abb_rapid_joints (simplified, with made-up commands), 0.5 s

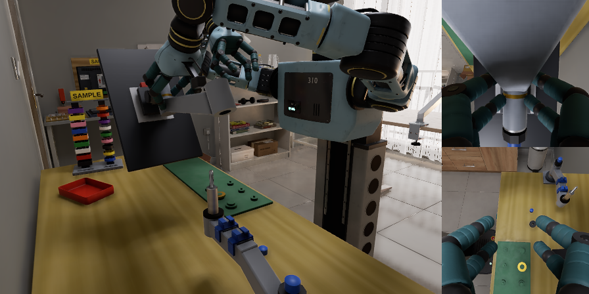R joints 107 34 -68 104 123 -76 77, 380 35 1158, -3 65 -76, 100 4 0, 48, tips 19 -32 131, 19 32 131, -19 32 131, -19 -32 131. L joints 111 28 -92 61 -47 80 39, 581 61 1115, 5 -64 -77, 100 7 1, 25, tips 19 20 129, 19 -21 130, -19 -19 130, -19 19 130. Torso joints 616. Base. Camera 795 664 1180, -47 -84 -27, -87 49 -4
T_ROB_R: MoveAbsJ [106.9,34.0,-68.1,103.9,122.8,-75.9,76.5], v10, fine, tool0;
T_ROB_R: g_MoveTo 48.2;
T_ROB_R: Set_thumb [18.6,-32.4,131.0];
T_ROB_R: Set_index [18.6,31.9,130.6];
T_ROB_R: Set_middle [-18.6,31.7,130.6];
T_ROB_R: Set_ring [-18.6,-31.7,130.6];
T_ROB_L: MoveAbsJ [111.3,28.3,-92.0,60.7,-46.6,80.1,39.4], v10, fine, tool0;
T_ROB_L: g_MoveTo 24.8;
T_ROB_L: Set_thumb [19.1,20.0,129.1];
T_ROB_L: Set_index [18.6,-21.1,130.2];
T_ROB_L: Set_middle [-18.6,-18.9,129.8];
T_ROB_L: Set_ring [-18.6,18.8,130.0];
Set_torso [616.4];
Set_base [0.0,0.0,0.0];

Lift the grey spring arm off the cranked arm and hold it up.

T_ROB_R: MoveAbsJ [106.9,33.6,-68.4,103.8,122.5,-75.6,76.9], v10, fine, tool0;
T_ROB_R: g_MoveTo 48.5;
T_ROB_R: Set_thumb [18.6,-32.5,130.3];
T_ROB_R: Set_index [18.6,32.3,130.7];
T_ROB_R: Set_middle [-18.6,32.1,130.7];
T_ROB_R: Set_ring [-18.6,-32.1,130.7];
T_ROB_L: MoveAbsJ [115.0,37.2,-94.0,62.5,-48.3,78.3,45.7], v150, fine, tool0;
T_ROB_L: g_MoveTo 10.1;
T_ROB_L: Set_thumb [18.6,-7.8,115.2];
T_ROB_L: Set_index [18.6,21.3,103.0];
T_ROB_L: Set_middle [-18.6,17.7,108.3];
T_ROB_L: Set_ring [-18.6,-18.8,107.2];
Set_base [0.0,-0.1,0.0];
